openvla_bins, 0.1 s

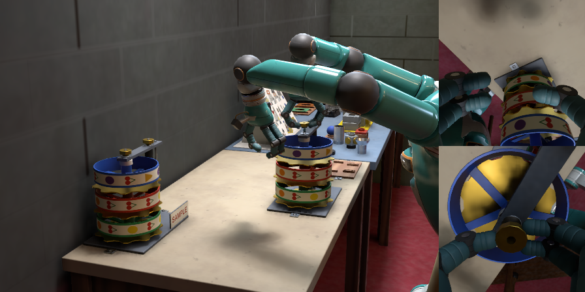R 246 -52 1683, 7 96 26, 98 -12 19, 20, tips 0 -21 129, 12 18 130, -12 15 130. L 122 21 1529, 22 90 39, -58 -20 79, 41, tips 0 29 130, 12 -28 131, -12 -28 131. Base. Camera 597, -1 -97 -24

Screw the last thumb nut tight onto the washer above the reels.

128 130 128 128 128 128 11 128 128 128 128 128 128 128 128 128 128 128 128 128 128 128 82 128 128 128 128 128 128 128 128 128 128 128 128
